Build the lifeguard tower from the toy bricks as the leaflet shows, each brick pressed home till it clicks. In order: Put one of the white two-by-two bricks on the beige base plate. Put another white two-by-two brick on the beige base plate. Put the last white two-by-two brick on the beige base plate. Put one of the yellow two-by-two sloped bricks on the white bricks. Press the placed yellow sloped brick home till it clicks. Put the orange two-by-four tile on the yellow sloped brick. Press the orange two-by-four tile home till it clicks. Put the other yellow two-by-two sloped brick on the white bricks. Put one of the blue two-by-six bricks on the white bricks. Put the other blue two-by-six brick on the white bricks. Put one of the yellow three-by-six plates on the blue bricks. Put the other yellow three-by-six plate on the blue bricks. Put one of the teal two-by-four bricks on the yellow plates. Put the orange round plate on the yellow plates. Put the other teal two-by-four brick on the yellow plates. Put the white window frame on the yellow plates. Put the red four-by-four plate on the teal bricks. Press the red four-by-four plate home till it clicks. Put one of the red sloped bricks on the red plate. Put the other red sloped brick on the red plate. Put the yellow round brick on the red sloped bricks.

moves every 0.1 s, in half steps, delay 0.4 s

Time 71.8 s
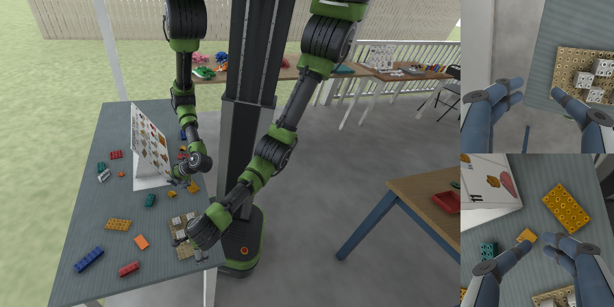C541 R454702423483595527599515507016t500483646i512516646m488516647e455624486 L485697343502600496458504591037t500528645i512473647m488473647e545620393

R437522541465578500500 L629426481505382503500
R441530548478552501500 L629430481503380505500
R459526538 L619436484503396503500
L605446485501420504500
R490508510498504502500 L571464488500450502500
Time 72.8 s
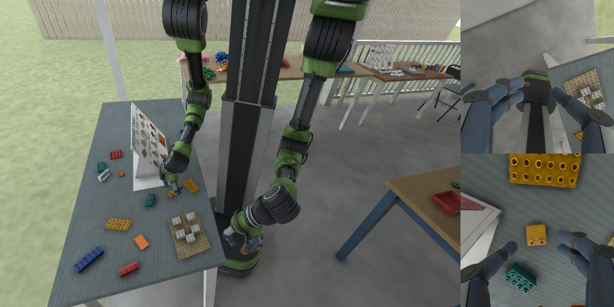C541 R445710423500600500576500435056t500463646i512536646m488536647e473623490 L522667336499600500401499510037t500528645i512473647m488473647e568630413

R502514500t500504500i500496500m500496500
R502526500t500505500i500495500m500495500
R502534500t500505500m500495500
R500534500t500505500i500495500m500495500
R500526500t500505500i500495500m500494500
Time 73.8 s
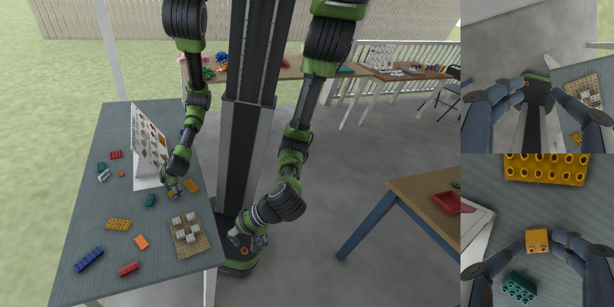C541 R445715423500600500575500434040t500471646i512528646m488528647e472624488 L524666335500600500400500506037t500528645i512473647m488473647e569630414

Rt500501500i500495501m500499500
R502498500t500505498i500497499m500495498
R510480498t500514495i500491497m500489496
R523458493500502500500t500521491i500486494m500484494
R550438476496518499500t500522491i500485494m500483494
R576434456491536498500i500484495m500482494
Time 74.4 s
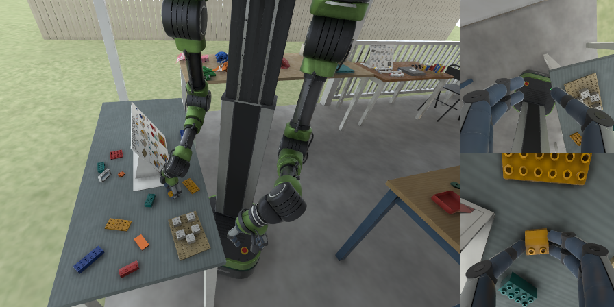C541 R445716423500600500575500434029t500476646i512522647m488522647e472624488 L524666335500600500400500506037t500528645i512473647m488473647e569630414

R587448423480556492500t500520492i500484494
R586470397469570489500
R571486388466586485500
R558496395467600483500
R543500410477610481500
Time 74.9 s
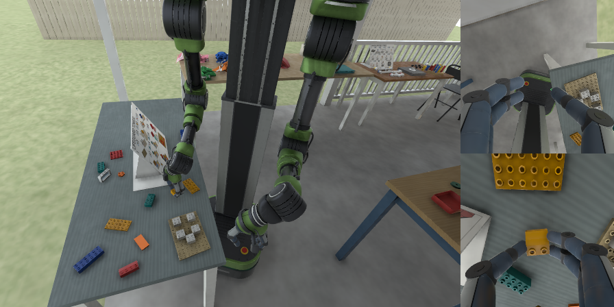C541 R451708420499600498570499429026t500479644i512522646m488521647e468624489 L524666336500600500400500506037t500528645i512473647m488473647e569630414

R532502425485614479500
R523502437495616479500
R521502446505614478500
R521500448516614478500
R526496443522612479500
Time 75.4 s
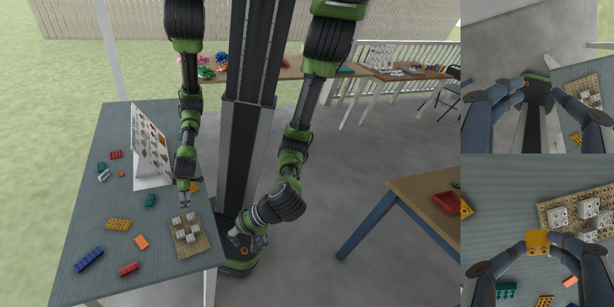C541 R464704400500598478521478405026t500479644i512522646m488521647e465627479 L524666335500600500400500506037t500528645i512473647m488473647e569630414

R536492422531606481500
R543492400535598484500
R544496375528580488500
R541504364517562492500
R532516378507540496500
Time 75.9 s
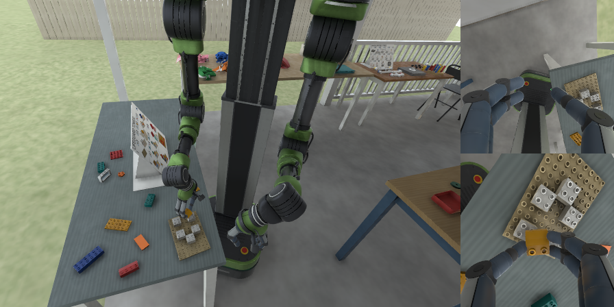C541 R469704388496598482446483417026t500479644i512522646m488521647e467630468 L524666335500600500400500506037t500528645i512473647m488473647e569630414

R524526405
R514522442
hold
R502506489
hold
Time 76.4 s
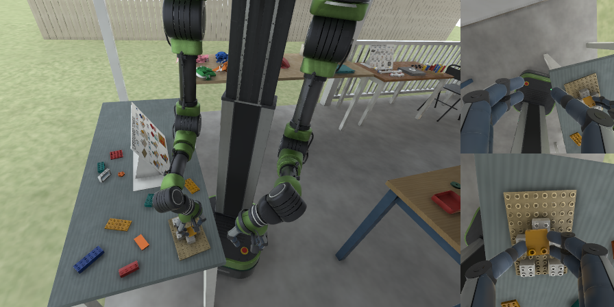C541 R476704366499600500411499455026t500479644i512522646m488521647e465630442 L524666335500600500400500506037t500528645i512473647m488473647e569630414

hold
hold
R502510502497498503500
R503516503493498506500
R503524503
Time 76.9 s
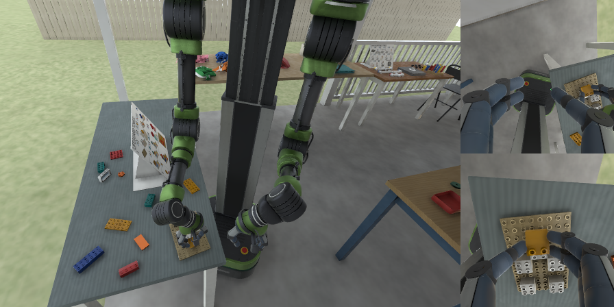C541 R478707358500600500409500458026t500479644i512522646m488521647e465629434 L524666335500600500400500506037t500528645i512473647m488473647e569630414

R501524504497498503500t500519493i500483494m500481493
R501524504
R501522504
R500520502
R500516502
R500512502
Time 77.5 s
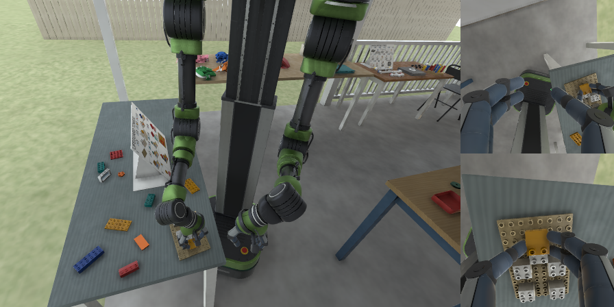C541 R478710358497600498410497457026t500479644i512521646m488521647e466629435 L524666335500600500400500506037t500528645i512473647m488473647e569630414

R500510502
R500510502
R500510502
R500510502
R500514502
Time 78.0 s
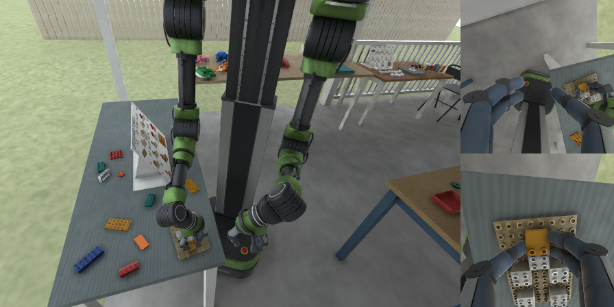C541 R478713359497600498410497457026t500479645i512521646m488521647e466629434 L524666335500600500400500506037t500528645i512473647m488473647e569630414

R500520502
R500526502
R498528502
R498530502t500520492i500485495m500483494
R498530502
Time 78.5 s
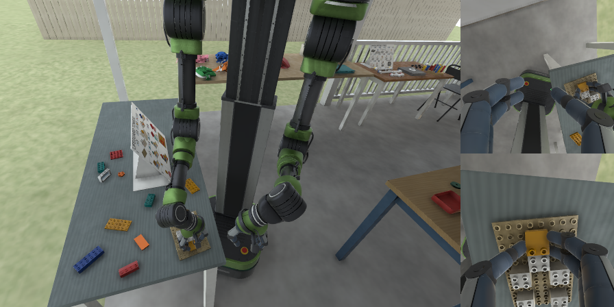C541 R478714359497600497410496457026t500479644i512521646m488521646e466629433 L524666335500600500400500506037t500528645i512473647m488473647e569630414

hold
R498522502
R498516502
R498510502
R498508502
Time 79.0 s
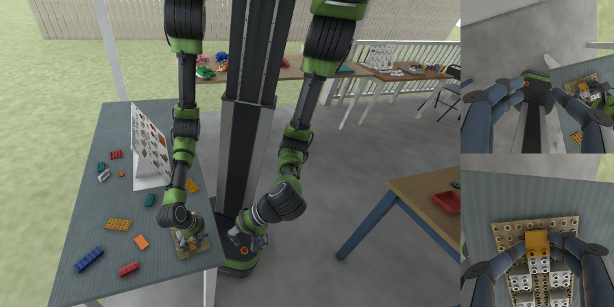C541 R478715359497600497410496457025t500479643i512522645m488521645e466628433 L525666336500600500400500506037t500528645i512473647m488473647e569630414

R498508502
hold
hold
hold
R500502502
R500498502
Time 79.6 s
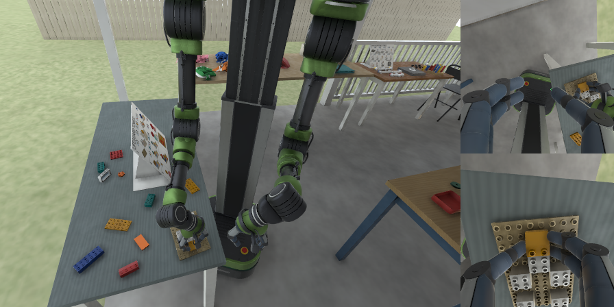C541 R478714359497600497410497457026t500479643i512522645m488521646e466629433 L525666335500600500400500506037t500528645i512473647m488473647e569630414

R500496502500500498500
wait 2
R500502502
hold
R500506502
R500506500
hold
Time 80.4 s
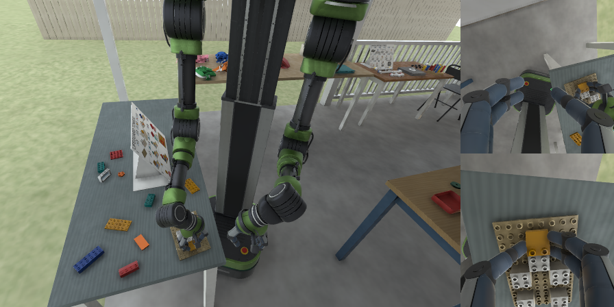C541 R478714359498600497410497457026t500479644i512522646m488522646e466629434 L524666335500600500400500506037t500528645i512473647m488473647e569630414

hold
hold
Rt500515495i500487496m500486496
R500500502t500505499i500496499m500495499
R500498502t500499500i500501500m500501500
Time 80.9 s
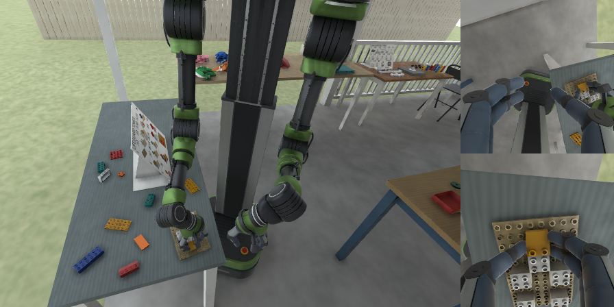C541 R478714359498600497410497457026t500479644i512522646m488522646e466629433 L524666335500600500400500506037t500528645i512473647m488473647e569630414

R500498502t500498500i500502500m500502500
Rt500497500i500503500m500503500
hold
hold
Rt500498500i500502500m500502500
Rt500497501m500502500
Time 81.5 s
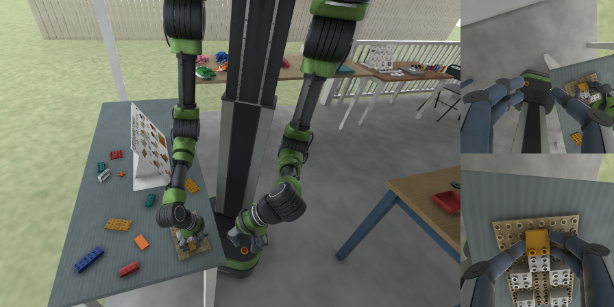C541 R478714359498600497410497457030t500477644i512524646m488524647e466629434 L524666335500600500400500506037t500528645i512473647m488473647e569630414

Rt500497501m500502500
Rt500502501i500496500m500496500
Rm500495500
Rt500504500m500495500
Rt500505500i500496500m500495500
Ri500496500m500495500
Rt500501500i500501500m500499500
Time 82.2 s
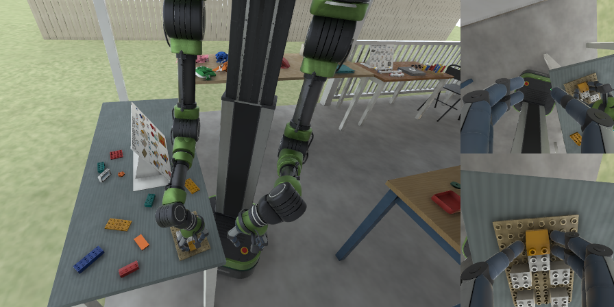C541 R478714359498600497410497457035t500474645i512525646m488525647e466629434 L524666335500600500400500506037t500528645i512473647m488473647e569630414

Rt500508498i500495499m500493498
Rt500516494i500489496m500487495
Rt500521491i500484495m500483494
Rm500483494
Ri500483495m500482494
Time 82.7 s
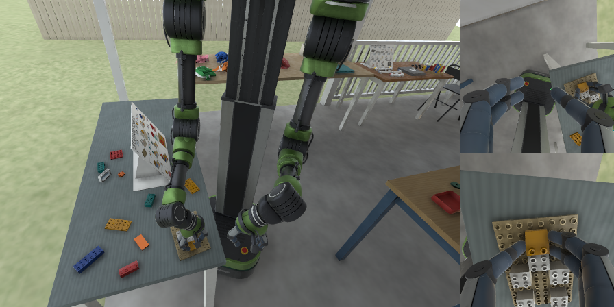C541 R478714359498600497410497457029t500477646i512523647m488522647e466629434 L524666335500600500400500506037t500528645i512473647m488473647e569630414

Rm500481493
hold
hold
R500500502
R500498502498500500500
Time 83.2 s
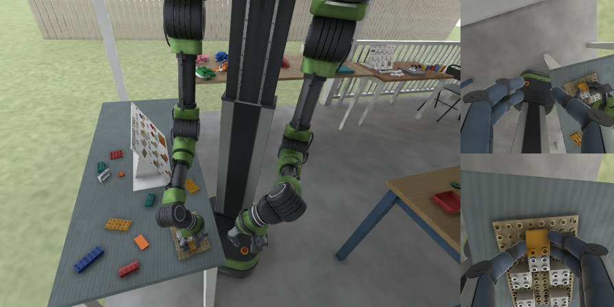C541 R478714359498600497410497457026t500479644i512522646m488522647e466629434 L524666335500600500400500506037t500528645i512473647m488473647e569630414

R501498504493500504500
R503498503487498507500
R503502503487498507500
hold
R500504502
hold
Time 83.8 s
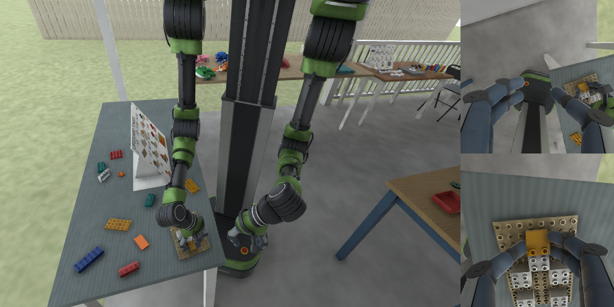C541 R478713359498600496410497457025t500479644i512522646m488522647e466629434 L524666335500600500400500506037t500528645i512473647m488473647e569630414

R500506502
R500508502
R500512502
R500514502
R500518502
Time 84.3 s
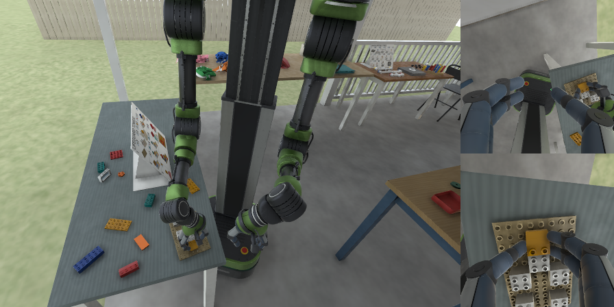C541 R479714359495599491410491456025t500479644i512522646m488522647e466630438 L524666335500600500400500506037t500528645i512473647m488473647e569630414

R500524500
R498526500
R498528500t500519493m500482494
R498528500
hold
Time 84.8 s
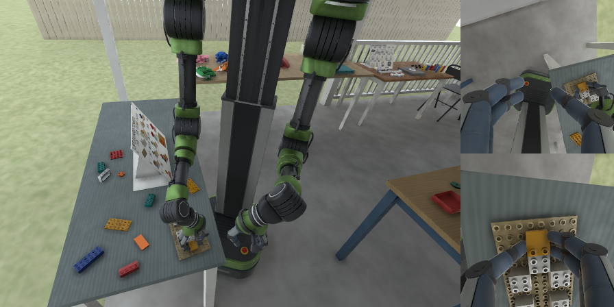C541 R479715359495599491410491456025t500480644i512522646m488522647e466629438 L524666336500600500400500506037t500528645i512473647m488473647e569630414

R498520500
R498514502
R498510502
R498506502
hold
hold
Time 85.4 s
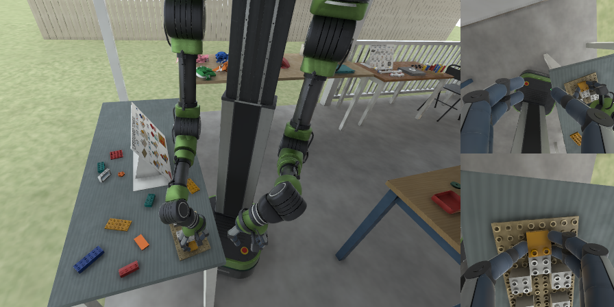C541 R479715359496600491410492456025t500481642i512523647m488523647e466629437 L525666336500600500400500506037t500528645i512473647m488473647e569630414

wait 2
R498504502t500509497i500491497m500490497
R498502502t500500499i500499500m500499500
R498492502t500499500i500501500m500501500
R500480502t500498500i500503500m500503500
R500470502t500498500i500503500
R498466500
R488476492503500497500t500498501i500502500m500502500
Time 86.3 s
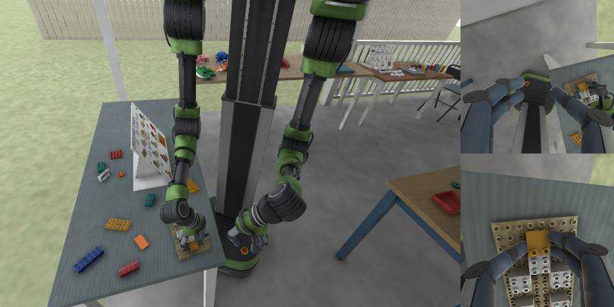C541 R479715359495599491410492456027t500479643i512523647m488523647e466630437 L524666335500600500400500506037t500528645i512473647m488473647e569630414

R478486482509500494500t500497502
R468496474515500493500t500497502m500501500
R465502473517500492500t500497501
R473508479
R485516489
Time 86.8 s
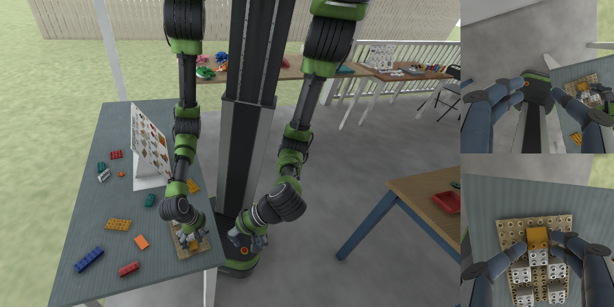C541 R478710359495599491410492456033t500476643i512526647m488526647e466630439 L524666335500600500400500506037t500528645i512473647m488473647e569630414

R493522497
R498526500
R498528500500500500500
R498530500t500500501
R498528500
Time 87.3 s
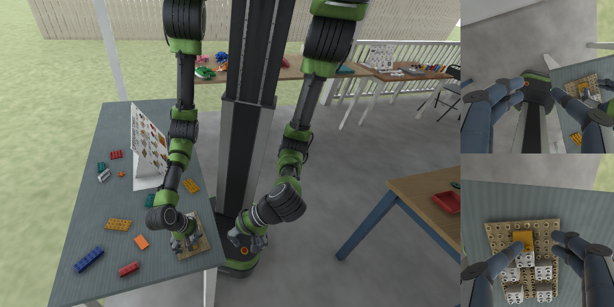C541 R473710354500600499410499456038t500472645i512527647m488527647e464628429 L524666335500600500400500506037t500528645i512473647m488473647e569630414

Rt500500502
R498520500
R498510500
R498500500t500499503
R498490500
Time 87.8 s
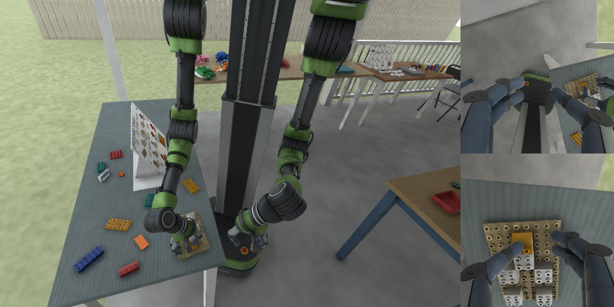C541 R473711354502600501410502456038t500472644i512527647m488527647e463627426 L525666336500600500400500506037t500528645i512473647m488473647e569630414

R500478502t500500502
R500468502
R502470502t500501499
R500480502
hold
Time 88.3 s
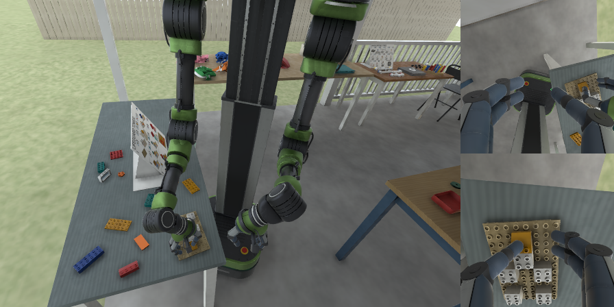C541 R473711354501600501410502456039t500471646i512527647m488527647e464627427 L524666335500600500400500506037t500528645i512473647m488473647e569630414

Rt500500499
hold
hold
hold
hold
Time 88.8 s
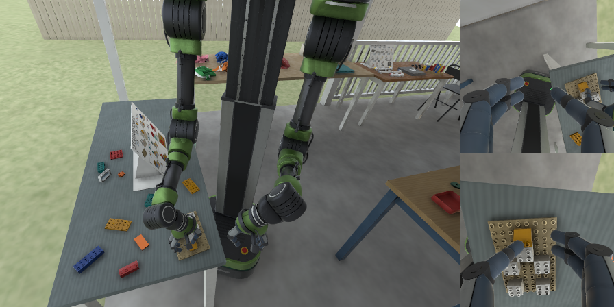C541 R473706354500600500410500456038t500472646i512527647m488527647e464628429 L524666335500600500400500506037t500528645i512473647m488473647e569630414

R500478502i500499500m500499500
R500460502
R500458502
hold
hold
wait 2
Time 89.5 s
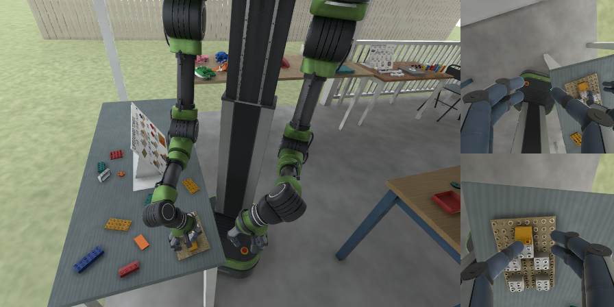C541 R473703354500600500410500456037t500472645i512527647m488527647e464628430 L524666335500600500400500506037t500528645i512473647m488473647e569630414

Rm500501500
Rt500493503i500507502m500507502
Rt500478505i500522504m500522504
Rt500463502i500535502m500535502
Rt500463497i500535498m500535498
Rt500474495i500527495m500527495
Ri500515496m500515496
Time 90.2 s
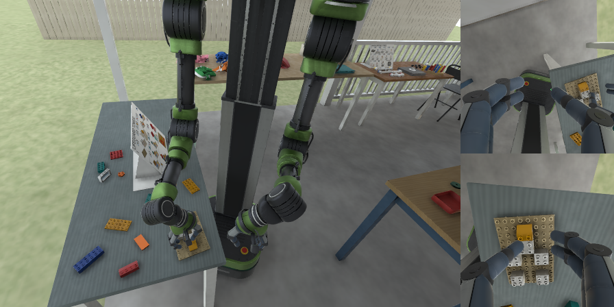C541 R473700354500600500410500456040t500471646i512528647m488528648e464628431 L524666335500600500400500506037t500528645i512473647m488473647e569630414

Ri500507498m500507498
hold
R500500500t500504500i500496500m500496500
R489498488500494500500t500512500i500488500m500488500
R476498475500484500500t500512500i500488500m500488500
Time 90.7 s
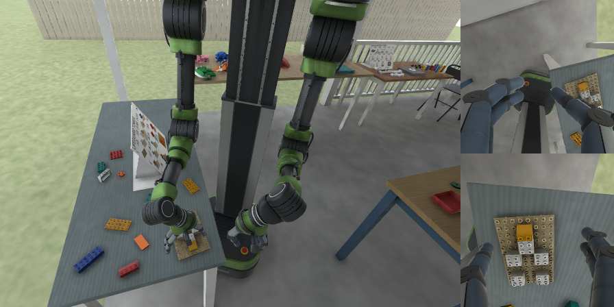C541 R473700354500600500410500456126t500427646i512571647m488572647e464628431 L524666335500600500400500506037t500528645i512473647m488473647e569630414

R460512460496460501500t500511500i500489500m500489500
R450530452495436503500t500511500i500489500m500489500
R444542453491416506500t500511500i500489500m500489500
R443542457491406506500t500511500i500489500m500489500
R444536470491402506500t500511498i500489497m500489498
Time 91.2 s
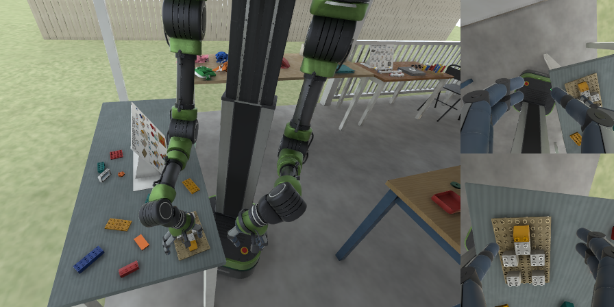C541 R471700352500600500412500452107t500437646i512561647m488562647e464628429 L524666335500600500400500506037t500528645i512473647m488473647e569630414

R447526481493402506500t500511493i500488492m500489493
R447518493497400507500t500512487i500487486m500488487
R448510504501400506500t500512486i500488487m500488486
R446504514506400507500t500506496i500500499m500498499
R446500524507402505500t500506498i500497499m500496499
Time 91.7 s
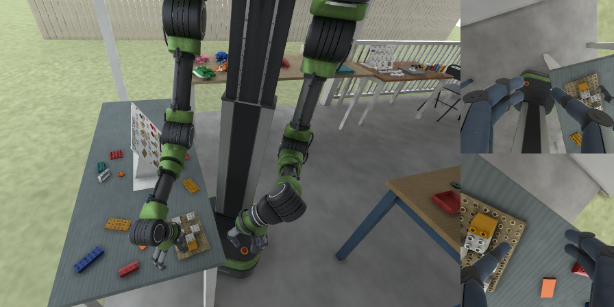C541 R460707343499600493451494413073t500454645i512544645m488544646e461622413 L524666335500600500400500506037t500528645i512473647m488473647e569630414

R446494533511402504500t500501499i500500499m500500499
R447492538511402504500t500504497i500495497m500496497
R447492537509400504500t500509496i500493497m500493497
R447492530505400503500t500499498i500499498m500500497
R448494524502400502500t500501498i500500498m500500497
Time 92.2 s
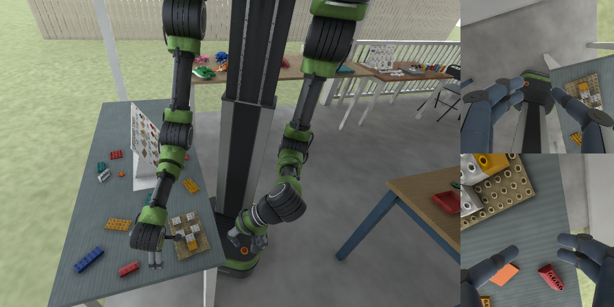C541 R449709345501600494516494401047t500468633i512532634m488532635e461620410 L524666335500600500400500506037t500528645i512473647m488473647e569630414

R448494524500402502500t500496500m500501499
R448494524500402502500i500501500
R450494525498400502500
R454496525498400502500
R459498526498400502500
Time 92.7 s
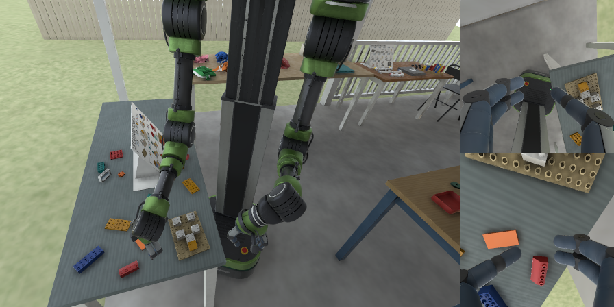C541 R439707350502600499574498432040t500472629i512529630m488529630e462624419 L524666335500600500400500506037t500528645i512473647m488473647e569630414

R463500527498400502500
R465504526500400502500
R471508527500402502500
R476514528498404502500
R482520529498408500500
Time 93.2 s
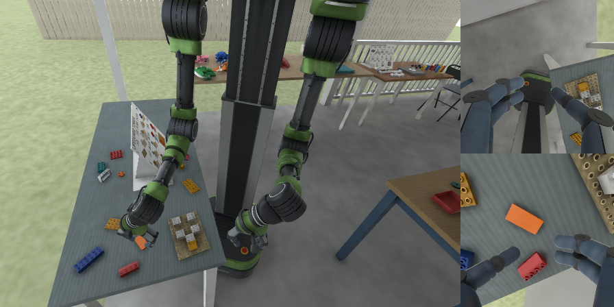C541 R430706355502600500600498493042t500470629i512529631m488529631e462629434 L524666335500600500400500506037t500528645i512473647m488473647e569630414

R488528527498416500500
R493540524498438500500
R499550521498460500500
R501544514
hold
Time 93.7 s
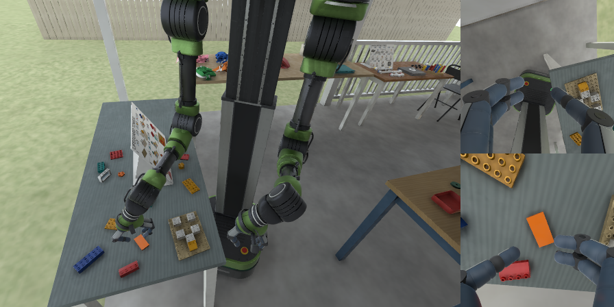C541 R425708360502600502584498555042t500470629i512529631m488529631e464631447 L524666335500600500400500506037t500528645i512473647m488473647e569630414

hold
hold
hold
R501514504
R501524504
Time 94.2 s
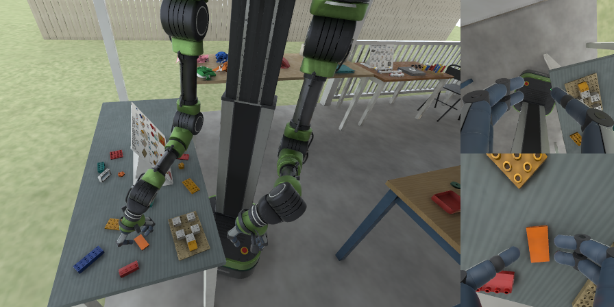C541 R424715362502600501569498572042t500470629i512529631m488529631e465631450 L524666335500600500400500506037t500528645i512473647m488473647e569630414

R501530504
R500528502
R500522502
R500516502
R500510502
hold
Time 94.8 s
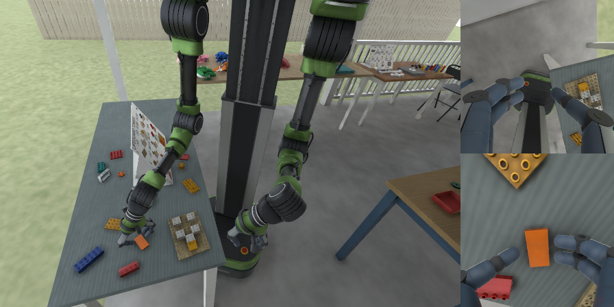C541 R424718363502600501569498572042t500470629i512529631m488529631e465631450 L524666335500600500400500506037t500528645i512473647m488473647e569630414

hold
hold
Rt500504500i500496500m500496500
Rt500505500i500495500m500495500
Rt500505500i500495500m500495500
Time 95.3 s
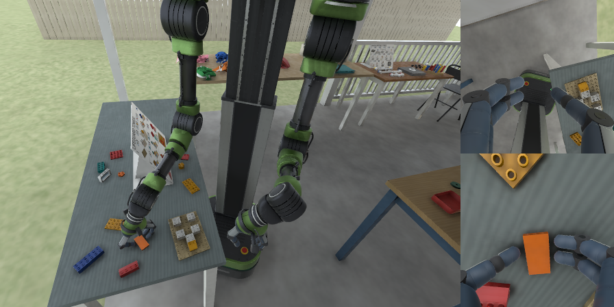C541 R424721363502600501569498572042t500470629i512529631m488529631e464631449 L524666335500600500400500506037t500528645i512473647m488473647e569630414

Rt500505500i500495500m500495500
Rt500505500i500495500m500495500
Rt500505500i500495500m500495500
Rt500505500i500495500m500495500
Rt500501500i500499500m500499500
Rt500502499i500498499m500498499
